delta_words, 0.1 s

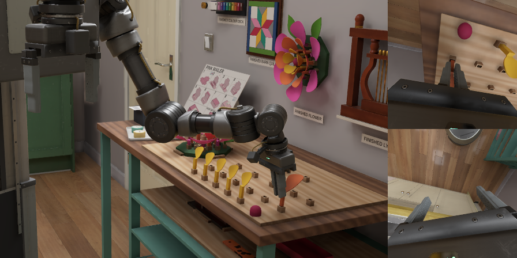R -206 172 907, 0 100 0, 59 0 81, 110. L 248 521 1473, 17 98 8, -45 0 90, 10. Base. Camera 1432, 1 23 97, 100 -2 0

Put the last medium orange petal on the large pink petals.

R right 0 L right 1 up 22 away 4 tipaway 1 cw 3 tipright 2 close 1
